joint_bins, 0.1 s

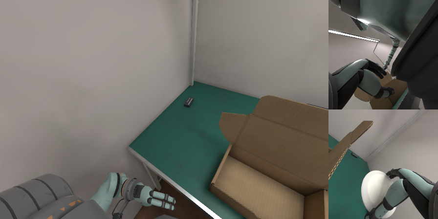R joints 113 96 -115 99 -14 30 93, 568 -314 1009, 32 30 -90, 60 67 44, 81, tips 12 -15 100, 18 98 98, 4 96 101. L joints -33 13 2 132 143 -89 -69, 207 119 846, 28 -85 -44, -14 41 -90, 35, tips 12 -15 105, 18 -63 105, 3 -63 105. Torso joints 189. Base. Head 34 35. Camera 166 47 1312, 56 46 -69, 54 -83 -11

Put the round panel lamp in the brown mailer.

117 144 138 141 154 135 95 254 128 128 128 128 128 128 128 128 128 128 128 128 128 128 128 128 113 128 128 128 128 128 128 128 128 128 128 128 128 128 128 128
